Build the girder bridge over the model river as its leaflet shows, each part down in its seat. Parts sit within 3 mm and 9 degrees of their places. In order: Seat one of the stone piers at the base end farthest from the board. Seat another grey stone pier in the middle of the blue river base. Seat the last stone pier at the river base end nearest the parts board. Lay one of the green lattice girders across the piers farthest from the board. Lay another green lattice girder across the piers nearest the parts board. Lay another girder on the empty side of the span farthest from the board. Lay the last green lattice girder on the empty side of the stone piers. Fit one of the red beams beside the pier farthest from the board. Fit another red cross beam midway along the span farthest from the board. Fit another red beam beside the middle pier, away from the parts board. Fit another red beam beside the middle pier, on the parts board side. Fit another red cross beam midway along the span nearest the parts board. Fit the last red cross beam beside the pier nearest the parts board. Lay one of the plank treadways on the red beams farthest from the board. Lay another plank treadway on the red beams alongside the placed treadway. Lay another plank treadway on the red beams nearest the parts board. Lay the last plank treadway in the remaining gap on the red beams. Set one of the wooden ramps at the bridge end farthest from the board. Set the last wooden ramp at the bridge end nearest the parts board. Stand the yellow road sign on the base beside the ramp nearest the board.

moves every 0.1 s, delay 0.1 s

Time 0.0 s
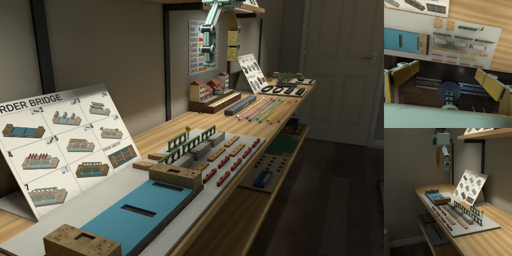C517 R523521484500600500543500590176e626389454

hold
R497500499
R491501498500500500486
R481504497
R471510495500501500480
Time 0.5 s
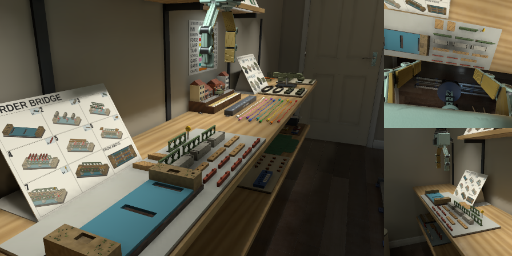C517 R520522483500600500543500590162e625389454

R464521493
R461533492500500500480
R464544494500500501500
R471553495500501502481
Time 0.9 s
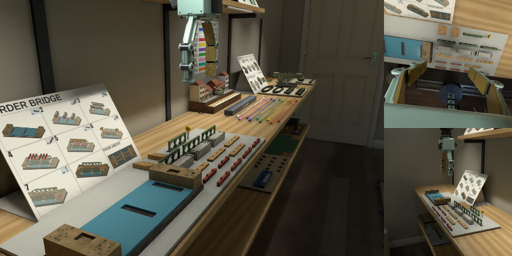C517 R505532480502600500544499590134e612400455

R479557496
R484559497
R489560498
R492560498
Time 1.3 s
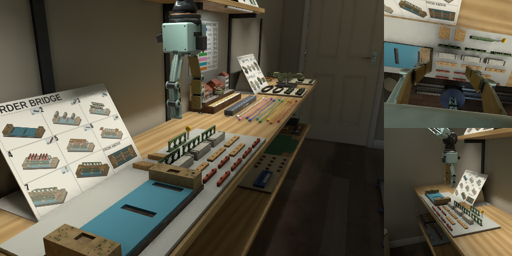C517 R496560479502600500545500589120e595417456

R494557499
R497553499
R499543500
R500532500
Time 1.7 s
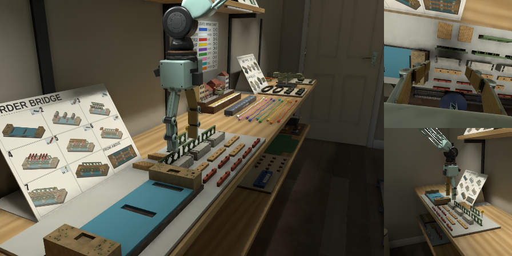C517 R494582478501600500545500589120e586428458

R500520500
R501512500
R500507500
R500504500
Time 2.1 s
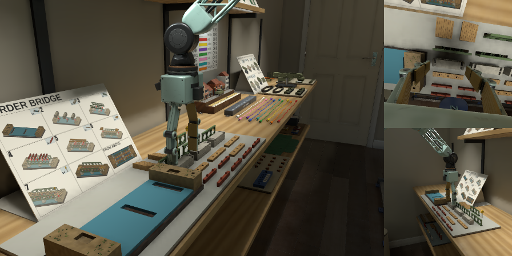C517 R494589478500600500545500589120e585431458

hold
hold
hold
R499501501
R498503502501500500500
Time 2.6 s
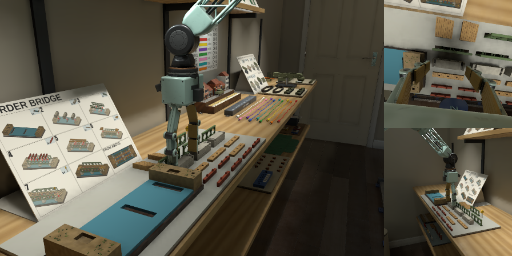C517 R494589478500600500545500589120e584431458

R498505502
R499505500
R500508500
R500511500
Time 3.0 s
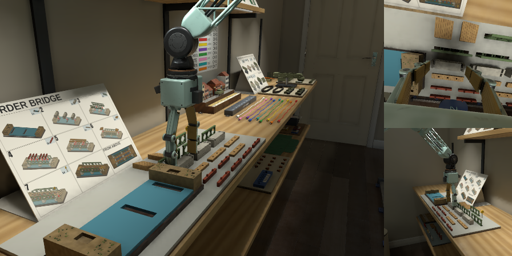C517 R494591479500600501545500589120e583433458

R500512500
R500510500
R500507500
R500504500500500500491
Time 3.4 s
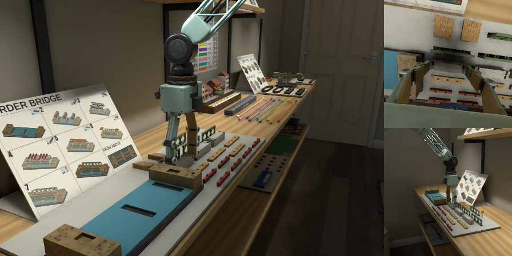C517 R494596479500600501545500589120e582435459

R500501500
hold
hold
hold
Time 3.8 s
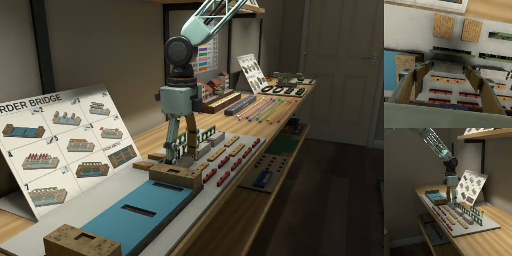C517 R494596479500600501545500589116e582435459

hold
R500499500500500500494
R500495500
R500487500
R499473497500499500500
R497463493500496500500
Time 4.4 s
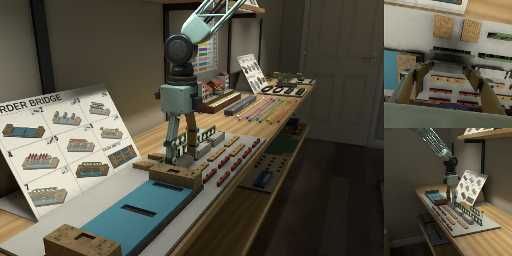C517 R494594479500600501545500589116e582434459

R493458481500491499500
R487460468500485499500
R482469454500479499500
R478477445500475499500
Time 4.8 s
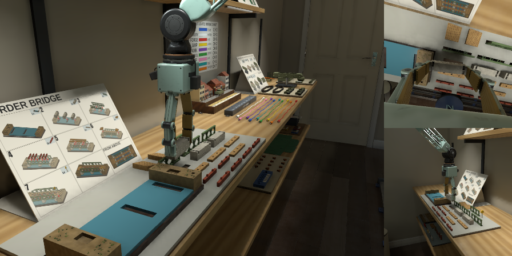C517 R490576469500600500529500596116e587426450

R476486441500473500500
R476492441499473500500
R476496441499473501500
R476499440499472501500
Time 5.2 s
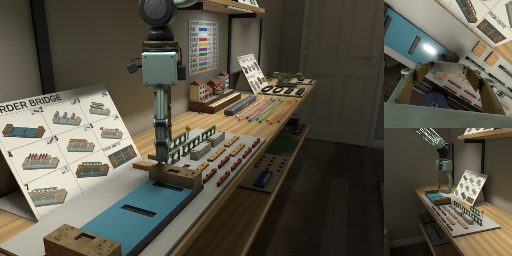C517 R480570443501600501489499599116e582430435

R476500440499472501500
R476500440499472501500
R476502440499472500500
R476504441499473501500
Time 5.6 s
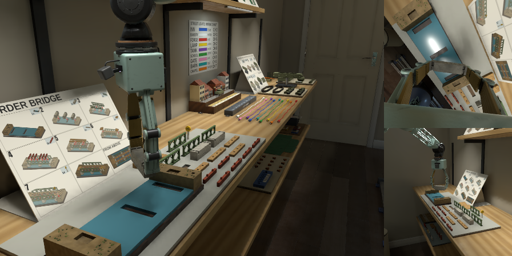C517 R471570421501600501453499588116e578436424

R476507441498473501500
R477509442498473501500
R478516448498476501500
R482522458499481502500
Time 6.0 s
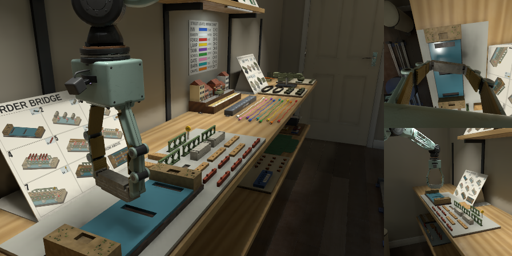C517 R460573392502600501418501558116e569455406

R489525475499489502500
R495524489498495502500
R498519498
R500511501
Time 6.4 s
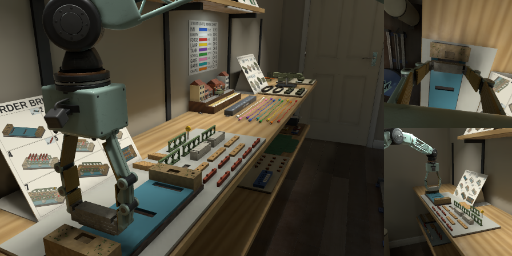C517 R456583382501600501410500544116e566464402

R500505501
hold
R501501501
R501500500
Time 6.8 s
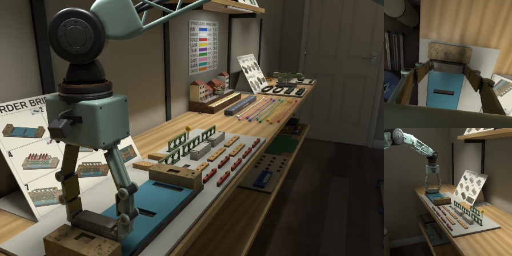C517 R456586382500600500411500545116e566464402

R500500500
hold
hold
R499501498
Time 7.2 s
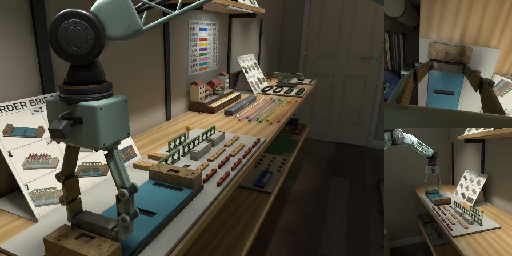C517 R456586382500600500411500545116e566464402

R499503496
R499505497
R500505499500500501500
R500504500
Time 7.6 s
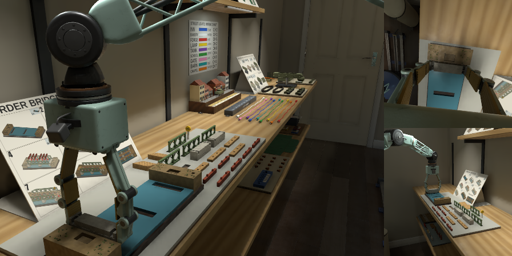C517 R456588381500600500411500545116e566465401

R500503500
R500504500
R500506500
R500505500
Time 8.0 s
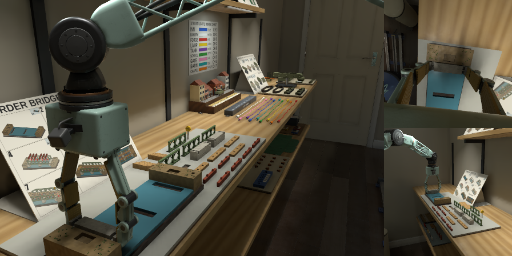C517 R456590381499600500411500545116e566466401

R500503500
R500501500
hold
hold
R500501500500500500510
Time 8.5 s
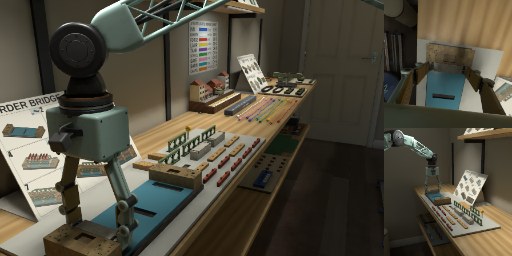C517 R456591381499600500411500545116e565466401

R500501500500500500507
hold
hold
R500496500
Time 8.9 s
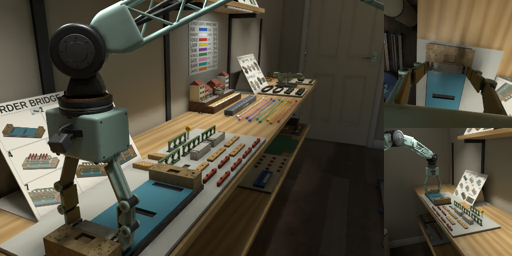C517 R456591381500600500411500545123e565466401

R500490500
R501483502
R502478504500501500500
R505478513500505500500
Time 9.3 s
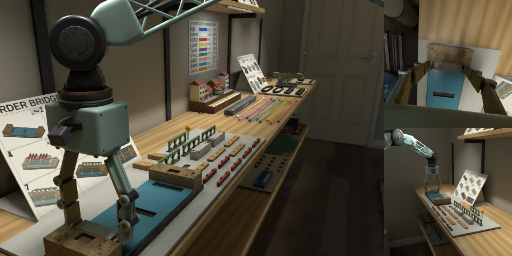C517 R456587382499600500411499545123e566464402

R510483526500510500500
R517490541500514499500
R522493552500518499500
R525494558500520499500
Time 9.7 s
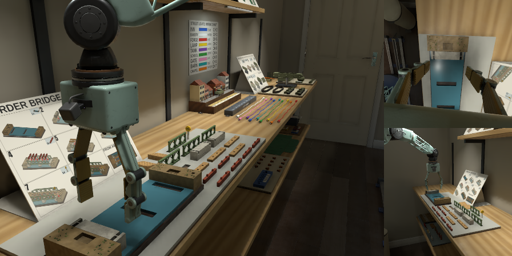C517 R460580392499600500417499556123e570453408

R526496561500520499500
R525499561500520499500
R525499560500521499500
R525499560501521498500
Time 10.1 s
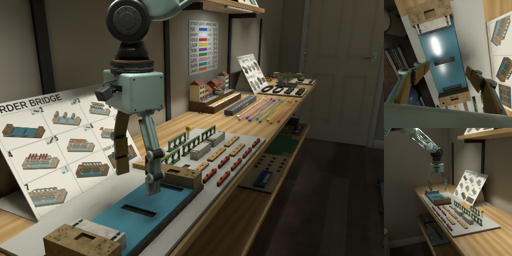C517 R471579418498600499438499579123e576439423

R525500560501520498500
R525500560501520499500
R526499561501521499500
R525499561501521498500
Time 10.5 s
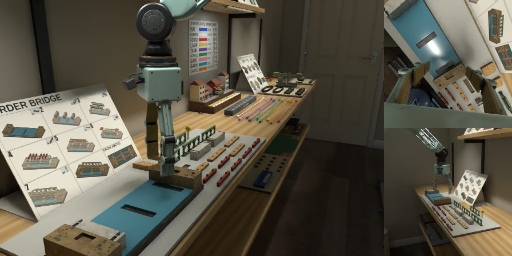C517 R483579447498600499469500595123e583429442

R525500560501521498500
R525501560501520499500
R525500560501520499500
R525502560501521499500
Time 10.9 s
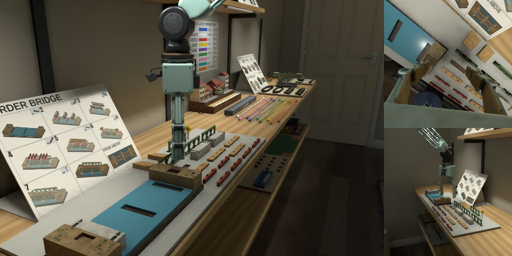C517 R493578473499600499500501600123e589424457

R525504560501521499500
R525506559501520499500
R522510555501518499500
R519514546501515499500
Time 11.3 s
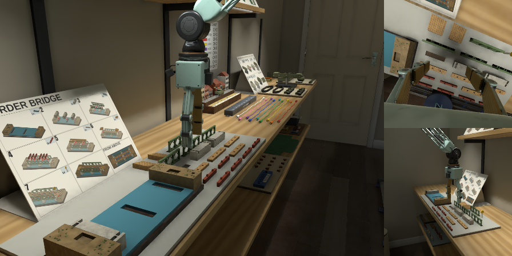C517 R504581499499600499531501595123e593424472

R514517532502511499500
R507517518502506499500
R503513507
R501508502502501500500
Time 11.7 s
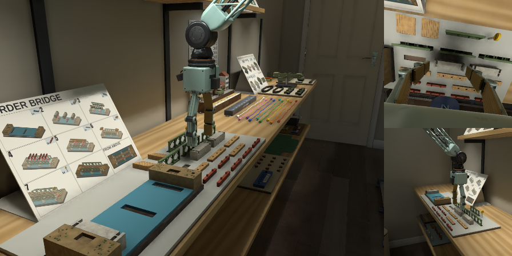C517 R509587511500600499544501590123e593427478

R500504500
R499503500
hold
R500500499
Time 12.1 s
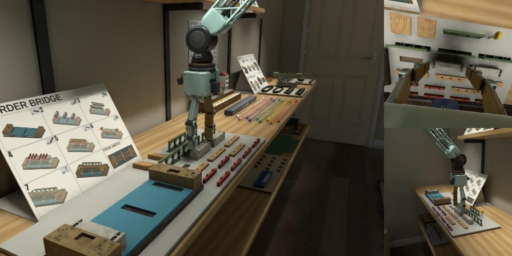C517 R509589512500600501545500589123e593428478

hold
R500500500
R500502500
R500505500499499500500
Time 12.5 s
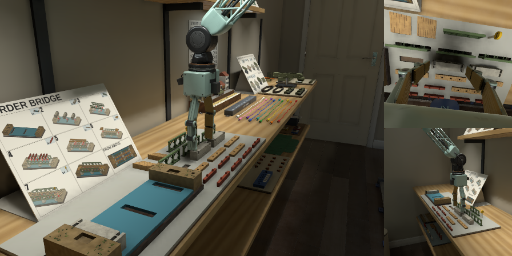C517 R509589511500600501545500589123e592428478

R500509500
R500511500
R500512499
R500511500
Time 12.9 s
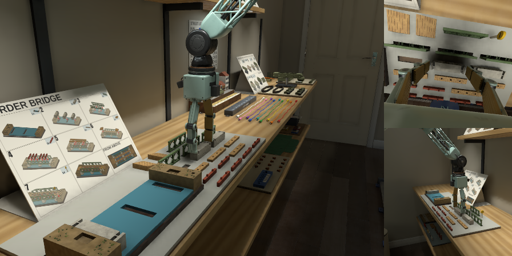C517 R509593511500600500544500590123e591431479

R500508500
R500505500
R500502500500500500488
R500501500
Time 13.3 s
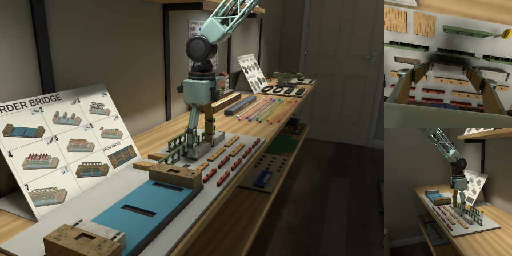C517 R509596511500600500544500590123e590432479

hold
hold
hold
hold
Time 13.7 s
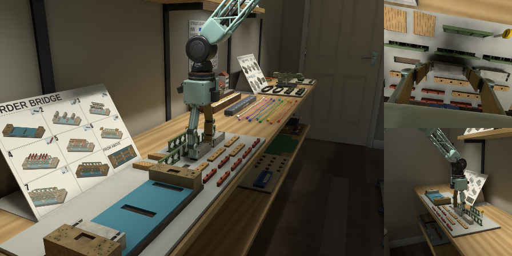C517 R509596511500600500544500590116e590432479

R500497500500500500494
R500492500
R499482498500499500500
R498472495500498500500
R495467485500494499500
